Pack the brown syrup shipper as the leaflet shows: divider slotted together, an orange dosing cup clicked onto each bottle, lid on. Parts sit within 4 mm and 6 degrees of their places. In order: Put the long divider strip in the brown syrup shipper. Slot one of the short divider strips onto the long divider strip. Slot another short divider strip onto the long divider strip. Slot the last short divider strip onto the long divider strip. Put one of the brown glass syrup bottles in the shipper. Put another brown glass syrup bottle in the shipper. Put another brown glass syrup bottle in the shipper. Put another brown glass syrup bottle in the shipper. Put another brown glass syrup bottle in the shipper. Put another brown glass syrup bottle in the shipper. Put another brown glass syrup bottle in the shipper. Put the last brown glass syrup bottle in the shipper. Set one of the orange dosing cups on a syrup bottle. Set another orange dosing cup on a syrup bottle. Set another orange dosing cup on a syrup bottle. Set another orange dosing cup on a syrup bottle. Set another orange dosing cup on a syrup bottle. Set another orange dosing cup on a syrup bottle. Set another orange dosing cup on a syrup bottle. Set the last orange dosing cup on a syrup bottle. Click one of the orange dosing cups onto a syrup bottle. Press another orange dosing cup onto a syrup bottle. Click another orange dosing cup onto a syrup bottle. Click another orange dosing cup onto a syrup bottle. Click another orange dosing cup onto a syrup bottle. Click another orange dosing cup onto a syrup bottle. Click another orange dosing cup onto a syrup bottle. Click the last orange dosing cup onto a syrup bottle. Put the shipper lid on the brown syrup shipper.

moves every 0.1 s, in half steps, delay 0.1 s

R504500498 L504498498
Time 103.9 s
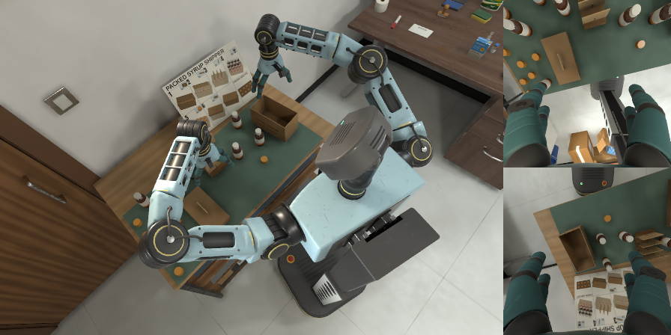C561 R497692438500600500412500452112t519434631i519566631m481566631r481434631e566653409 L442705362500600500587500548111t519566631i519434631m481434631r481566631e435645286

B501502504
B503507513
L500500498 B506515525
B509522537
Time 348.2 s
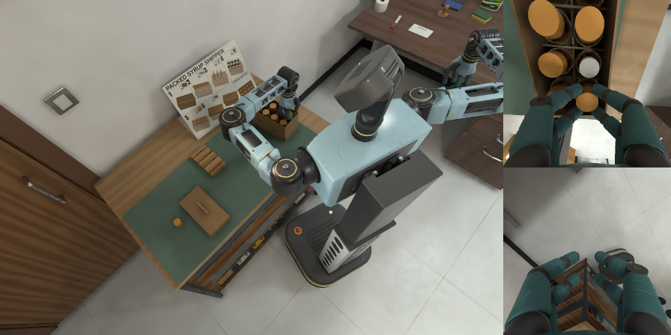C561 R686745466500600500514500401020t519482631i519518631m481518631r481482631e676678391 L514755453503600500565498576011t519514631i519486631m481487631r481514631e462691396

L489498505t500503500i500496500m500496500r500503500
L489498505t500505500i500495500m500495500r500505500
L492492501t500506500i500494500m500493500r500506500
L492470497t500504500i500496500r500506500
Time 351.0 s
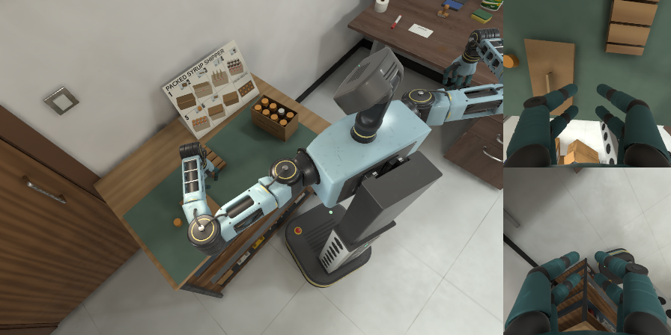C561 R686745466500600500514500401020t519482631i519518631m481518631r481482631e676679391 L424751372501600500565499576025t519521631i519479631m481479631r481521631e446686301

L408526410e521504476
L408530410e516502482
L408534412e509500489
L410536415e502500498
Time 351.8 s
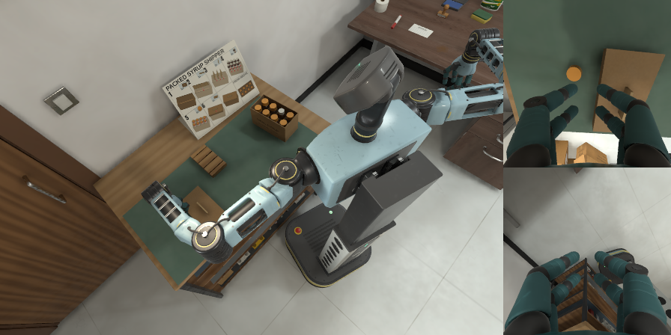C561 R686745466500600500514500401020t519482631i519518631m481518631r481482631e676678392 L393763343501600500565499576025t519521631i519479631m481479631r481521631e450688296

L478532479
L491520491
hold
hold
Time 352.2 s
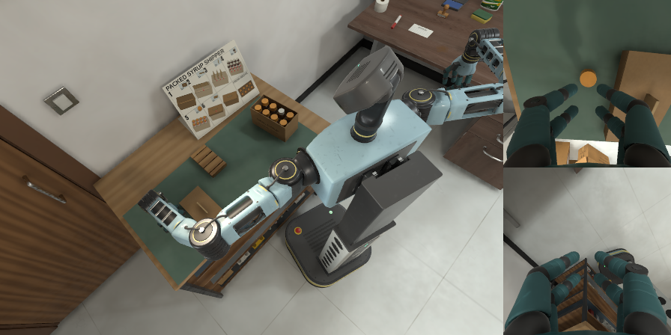C561 R686745466500600500514500401020t519482631i519518631m481518631r481482631e676678392 L388768339500600500565500576025t519521631i519479631m481479631r481521631e448688299

hold
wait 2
L502500502
hold
L502500502
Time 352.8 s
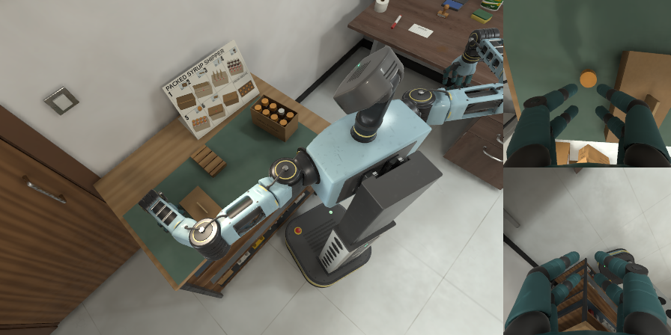C561 R686745466500600500514500401020t519482631i519518631m481518631r481482631e676678392 L388768339500600500565500576025t519521631i519479631m481479631r481521631e448688299

hold
L502500500
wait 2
L491516507
L482534514
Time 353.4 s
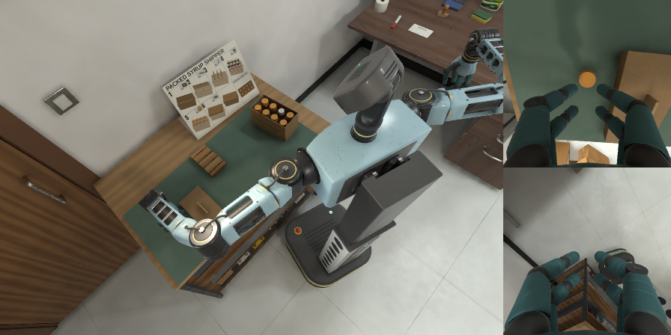C561 R686745466500600500514500401020t519482631i519518631m481518631r481482631e676678392 L388769340500600500565500576025t519521631i519479631m481479631r481521631e448688299

L482550518
L486552512
L493544505
L498532502t500496500i500505500m500506500r500495500
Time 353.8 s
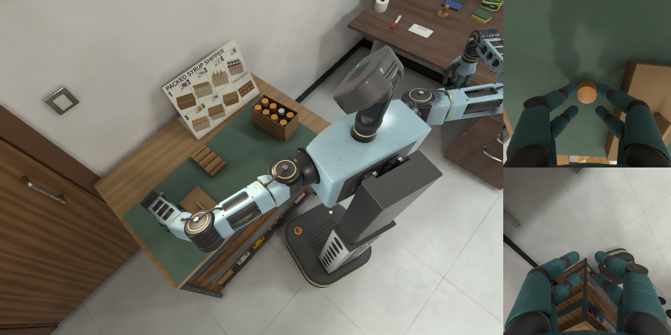C561 R686745466500600500514500401020t519482631i519518631m481518631r481482631e676678392 L386777342501600500565500576025t519521631i519479631m481479631r481521631e444688305

L502518500
L502508498t500496500i500505500m500506500r500495500
Lt500496500i500505500m500506500r500495500
Lt500496500i500505500m500506500r500495500
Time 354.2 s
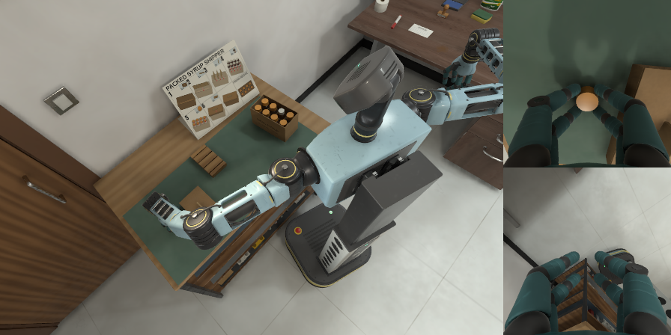C561 R686745466500600500514500401020t519482631i519518631m481518631r481482631e676678392 L386780342500600500565500576016t519516631i519484631m481485632r481516631e443689307

L500500500t500501500i500505500m500501500r500495500
Lt500499499i500503499m500504498r500497499
Lt500495498i500508497m500509496r500493497
Lt500492498i500509496m500512495r500491496
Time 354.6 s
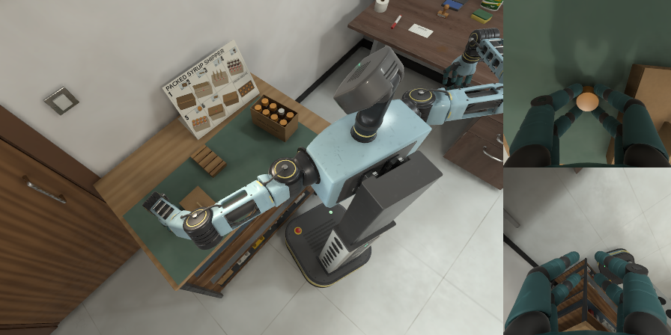C561 R686745466500600500514500401020t519482631i519518631m481518631r481482631e676678392 L386781342500600500565500576013t519516631i519486631m481487631r481514631e443689307

Lt500494499i500507497m500509497r500492497
L502496500t500495498i500507497
L504474502i500508497m500506498
L511450509
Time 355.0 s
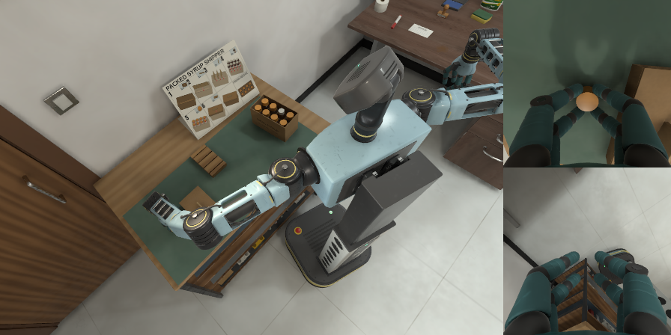C561 R686745466500600500514500401020t519482631i519518631m481518631r481482631e676678392 L386780342500600500565500576011t519515631i519487631m481489631r481512631e443689307

L531430528
L555424549t499495498i500509496m500507497r500493497
L573430565e524500471
L584440575m500506498
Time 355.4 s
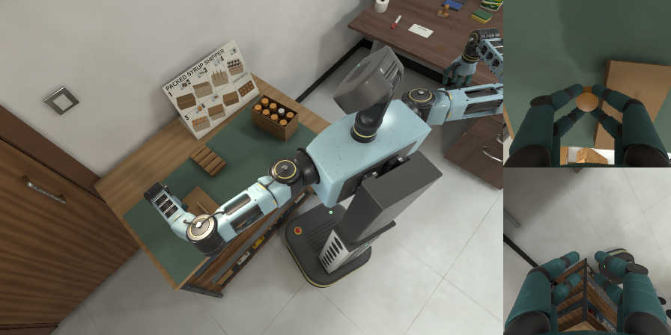C561 R686745466500600500514500401020t519482631i519518631m481518631r481482631e676678392 L394767350499600500565501576011t519514630i519487631m481490630r481512630e447687300

L589452581
L591460583
L592466586
L592470586
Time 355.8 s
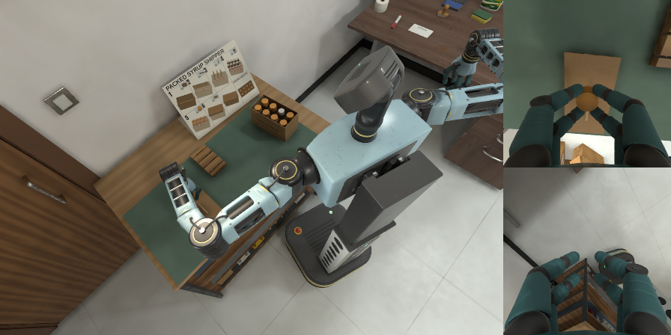C561 R686745466500600500514500401020t519482631i519518631m481518631r481482631e676678392 L408759362499600500565501576011t519515630i519487631m481489631r481512630e448687299

L594474586
L594476586
L594478586
L594480586
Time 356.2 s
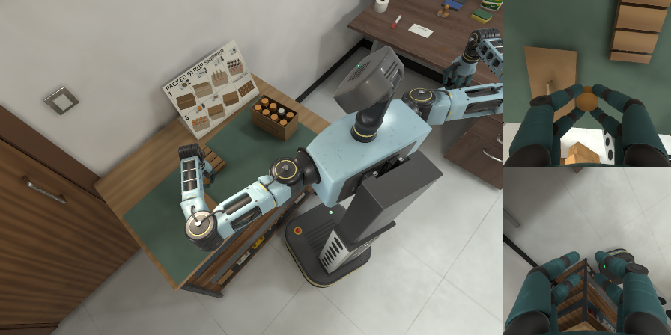C561 R686745466500600500514500401020t519482631i519518631m481518631r481482631e676678392 L425755378499600500565501576011t519515630i519487631m481489631r481512630e444687304

L594482586
L594482588
L594484586
Re500500502 L594484586e472496597
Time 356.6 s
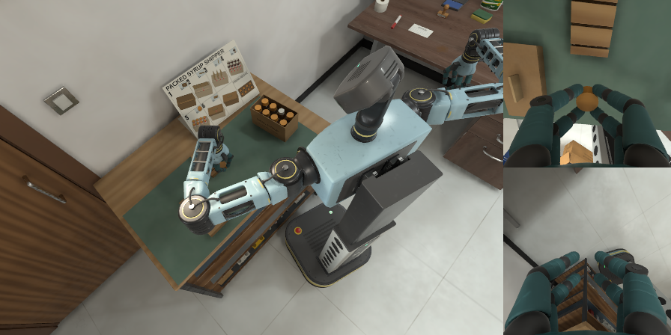C561 R686745466500600500514500401020t519482631i519518631m481518631r481482631e676678392 L442751394499600499565501576011t519515630i519487631m481489631r481512630e438687316

L594486586e475494604
L594484586e483492611
L595486584e494494616
L593486584e502492617
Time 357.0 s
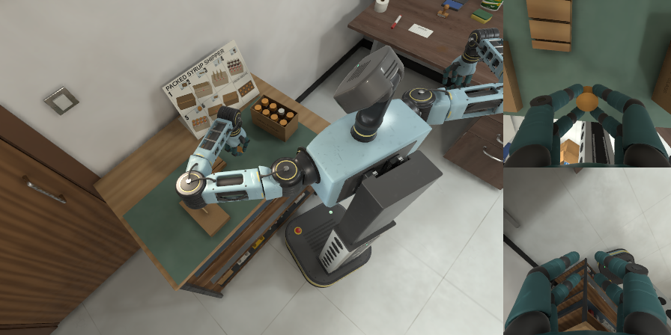C561 R686745466500600500515500401020t519482631i519518631m481518631r481482631e676678392 L461748411500600499565501576011t519515630i519487631m481489631r481512630e434686341

L593488584e513490622
L592488586
L594488586
L594488586
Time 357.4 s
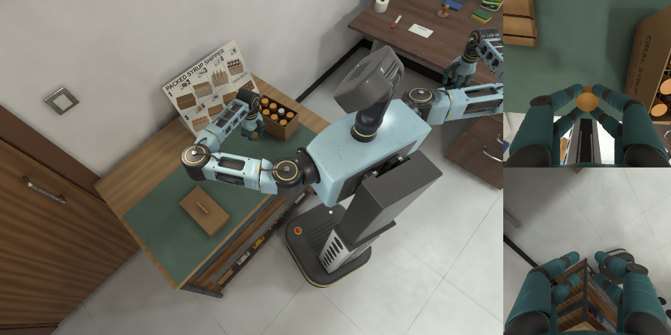C561 R686745467500600500514500401020t519482631i519518631m481518631r481482631e676679391 L476746425500600499565501576011t519515630i519487631m481489631r481512630e436685358

L595488584
L593490584
L591492583
L589494581
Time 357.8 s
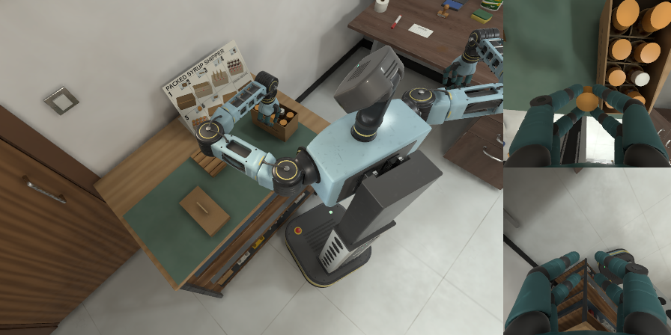C561 R686745467500600500514500401020t519482631i519518631m481518631r481482631e676679391 L494745440500600499565501576011t519515630i519487631m481489631r481512630e445684378

L580498572
L567502560
L547506544
L529510528
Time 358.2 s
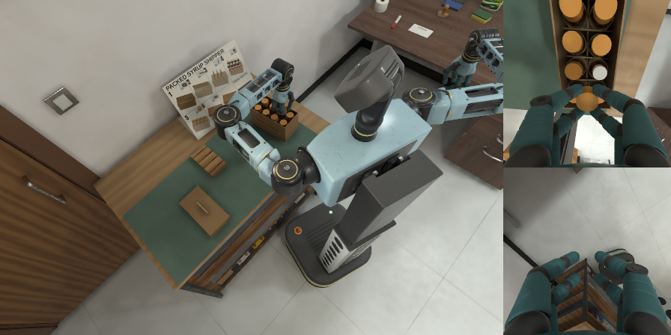C561 R687745467500600500514500401020t519482631i519518631m481518631r481482631e676679391 L508745453500600498565501576011t519515630i519487631m481489631r481512630e458685393

hold
L502504502
hold
L498500498502500500500
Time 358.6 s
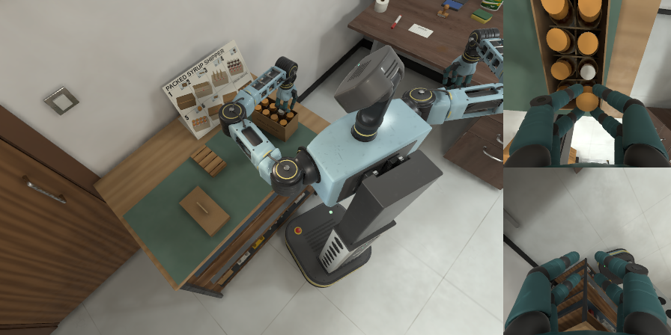C561 R686745466500600500514500401020t519482631i519518631m481518631r481482631e676679391 L511746456500600499565500576011t519515630i519487631m481489631r481512630e463686396

hold
L496500500
L483508510
L469516522500502500500
